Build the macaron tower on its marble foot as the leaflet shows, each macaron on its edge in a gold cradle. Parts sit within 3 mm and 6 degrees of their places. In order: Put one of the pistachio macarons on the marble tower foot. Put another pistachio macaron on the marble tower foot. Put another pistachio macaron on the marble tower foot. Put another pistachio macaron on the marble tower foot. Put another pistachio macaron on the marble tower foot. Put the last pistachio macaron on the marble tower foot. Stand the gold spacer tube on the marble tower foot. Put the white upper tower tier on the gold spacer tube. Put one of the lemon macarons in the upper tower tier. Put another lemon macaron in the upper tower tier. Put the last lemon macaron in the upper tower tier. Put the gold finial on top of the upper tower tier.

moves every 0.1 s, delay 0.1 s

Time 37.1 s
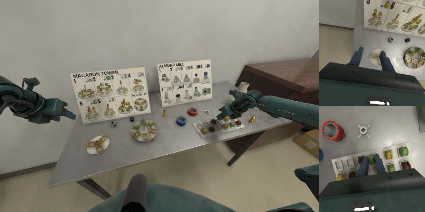C538 R591612362490591541598501522020e626545274 L402579328492588546599500517049e374569247

R457488481496511501500
R453491478495512501500
R452491478495513501500
R452491478495513502500
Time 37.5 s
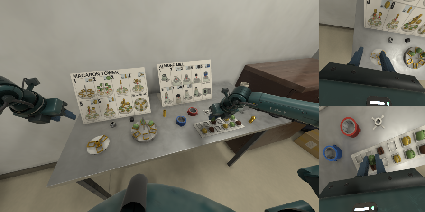C538 R573607354495593536600503506020e624545278 L402579328492588546599500517049e374569247

R452491478495512502500e484500526
R453490478495512502500e480499529
R452491477495513501500e476500532
R452492477495513501500
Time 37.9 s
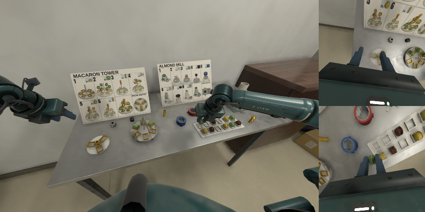C538 R553603345499595530599505488020e618546288 L402579328492588546599500517049e374569247

R452491478495512502500
R452491478494513502500
R451492478494513502500
R450493480494514502500
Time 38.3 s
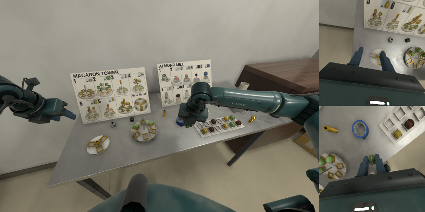C538 R532599336502598522595505469020e605547302 L402579328492588546599500517049e374569247

R449494482494515502500e455501528
R449496485494516502500e451501525
R449497487494515502500e450500521
R449499491495512502500
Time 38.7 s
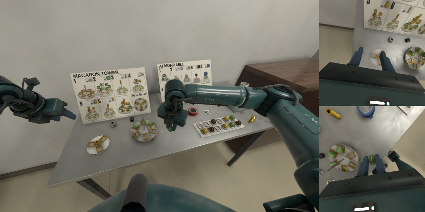C538 R511597329503599513586504449020e586548314 L402579328492588546599500517049e374569247

R448502497496509502500
R448507505496508501500
R450510511497508501500
R453513517497509501500
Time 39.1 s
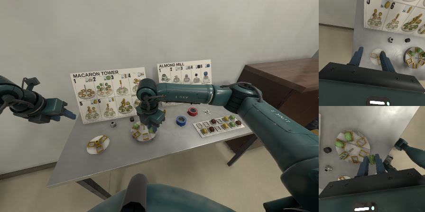C538 R490599329503600506578501438020e565549320 L402579328492588546599500517049e374569248

R457515520497509502500
R465516518497507502500
R474516514498505501500
R486515509500503501500
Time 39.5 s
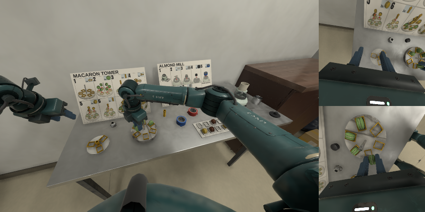C538 R473604336502600500570499429020e546552319 L402579328492588546599500517049e374569247

R495512504
R500507501
hold
R501501501
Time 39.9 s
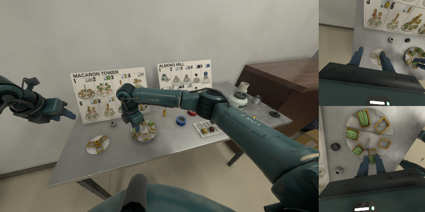C538 R471609338501600501569500428020e542554318 L402579328492588546599500517049e374569247

hold
hold
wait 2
R501505499
R501511499
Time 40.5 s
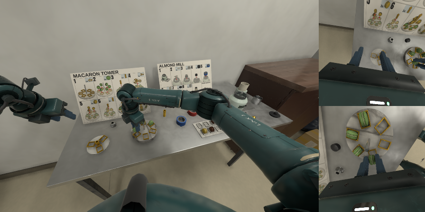C538 R471609338501600501569500428020e542554318 L402579328492588546599500517049e374569247

R501513499
R500511499
R500509500
R500508500
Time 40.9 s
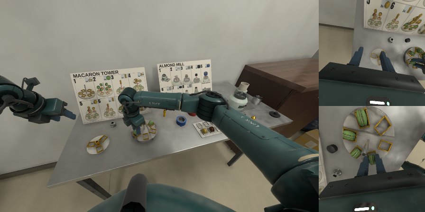C538 R471613337501600501569500428020e542556318 L402579328492588546599500517049e374569247

R500505500
R500502500500499500510
hold
R500500500500500500500
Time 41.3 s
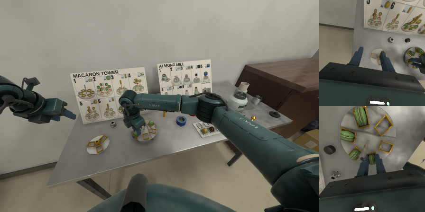C538 R471616337501600501569500428020e542557318 L402579328492588546599500517049e374569247

hold
hold
hold
hold
hold
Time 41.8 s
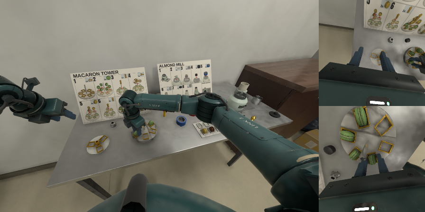C538 R471616337501600501569500428030e542557318 L402579328492588546599500517049e374569247

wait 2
R500491500
R503483499
R515482494501497500500
R529487490502495499500
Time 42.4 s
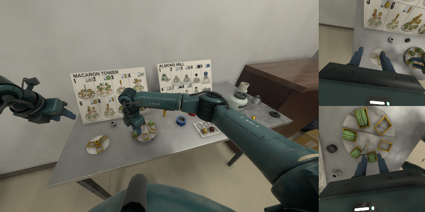C538 R472612337501600501569500428030e543555318 L402579328492588546599500517049e374569247

R542493492502494499500
R549498497502494499500
R553501501503492499500
R552501505504490499500
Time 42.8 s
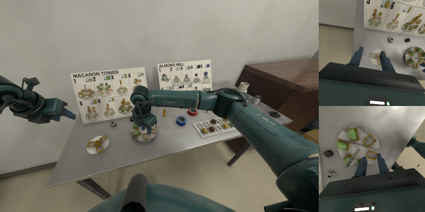C538 R487608334502600505575502434030e559554319 L402579328492588546599500517049e374569247

R552500507504487498500
R553500509505486498500
R553500510506486498500
R553500510505486498500
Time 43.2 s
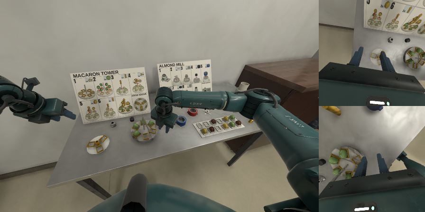C538 R509608337502599512585505448030e581552315 L402579328492588546599500517049e374569247

R553500510505487498500
R553501510505488498500
R553501510504488498500
R552500511504489498500e539491468
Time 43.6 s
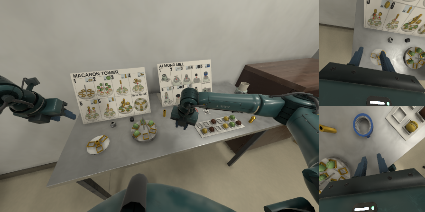C538 R531609340501598520594506466030e601550305 L402579328492588546599500517049e374569247

R552500511504489498500e535490467
R552500510505489499500e532492464
R552500510505488499500e530494462
R552500510505488498500e526493463
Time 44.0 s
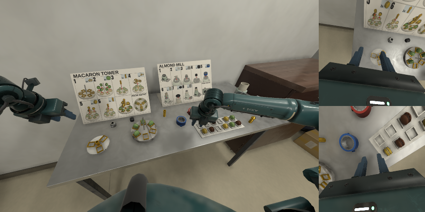C538 R553609345499596527598506482030e616547291 L402579328492588546599500517049e374569247

R552500511504488498500
R552500511504489499500
R552500510504489499500
R552500510505488498500
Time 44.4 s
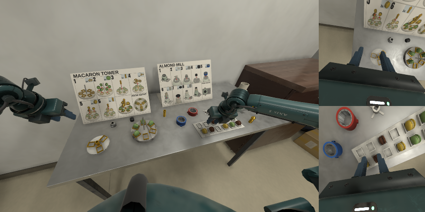C538 R575609349496594533600505499030e625544276 L402579328492588546599500517049e374569247

R551500510505488498500
R548500509504489499500
R541500508503491499500
R534500507503492499500
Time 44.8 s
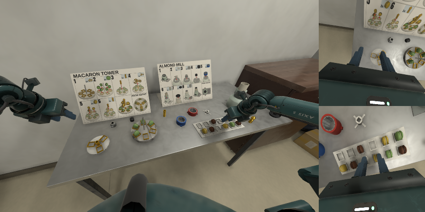C538 R596609353492592538599502515030e629542265 L402579328492588546599500517049e374569247

R524500504503494499500
R516500502
R507500502501499500500
R502500501
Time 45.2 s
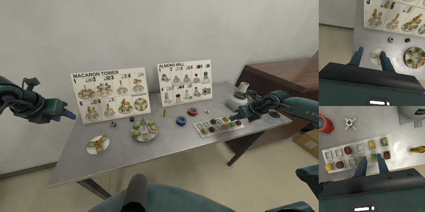C538 R607608355490591541597500524030e630541262 L402579328492588546599500517049e374569247

hold
hold
hold
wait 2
R500508500
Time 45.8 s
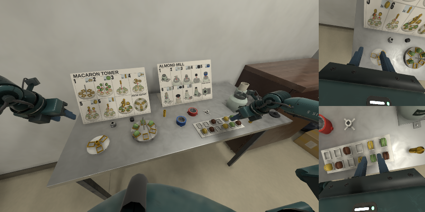C538 R608608355490591541597500524030e630541262 L402579328492588546599500517049e374569247

R500515500
R500520500
R500520500
R500517500
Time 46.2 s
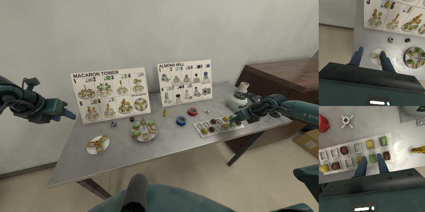C538 R608613355490591541597500524030e630542263 L402579328492588546599500517049e374569247

R500512499
R500506500
hold
hold
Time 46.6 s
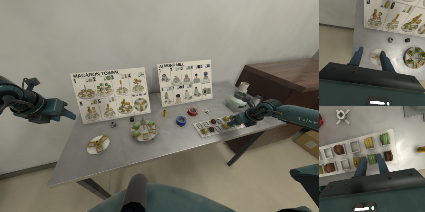C538 R608619355490591541597500524030e630543264 L402579328492588546599500517049e374569247

R500500500499499500489
hold
R500499500500500500500
hold
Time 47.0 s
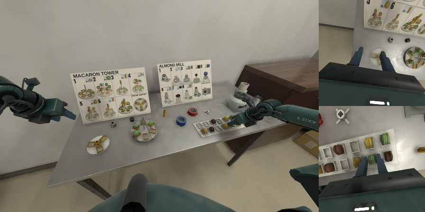C538 R608619355490591540597500524021e629543265 L402579328492588546599500517049e374569247

hold
hold
R500491500
R497481500
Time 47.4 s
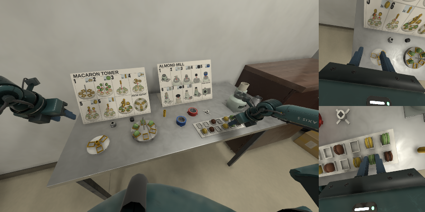C538 R608619355490591541597500524020e629543265 L402579328492588546599500517049e374569247

R487475499500497500500
R475475498500494500500
R461481496500493500500
R451488495500492500500
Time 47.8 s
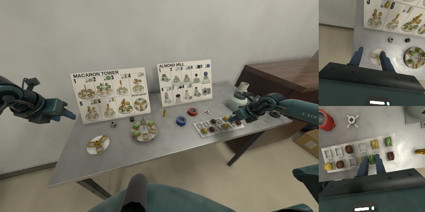C538 R602610354488591540596500528020e630542263 L402579328492588546599500517049e374569247

R447494495500490499500
R448497495500487500500
R447498494500484500500e493502521
R445498493499482500500e490501525
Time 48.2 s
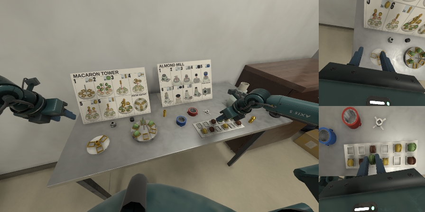C538 R581606353483591538591499542020e628543269 L402579328492588546599500517049e374569247

R443498494500482500500
R443500493500484500500
R443499493500485500500
R443499493499485500500
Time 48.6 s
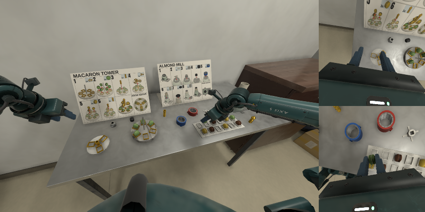C538 R558606350475591533578499563020e623544279 L402579328492588546599500517049e374569247

R444499493499485501500
R444499493500486501500e473504533
R444499493500486500500e471502533
R444499493500486500500e466504533
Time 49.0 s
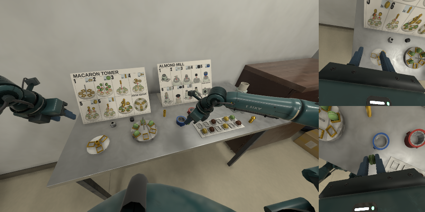C538 R534606347468591526563500578020e614547293 L402579328492588546599500517049e374569247

R444500493500485500500e464504531
R444499493500486500500
R445499493500486500500
R447499494500486501500
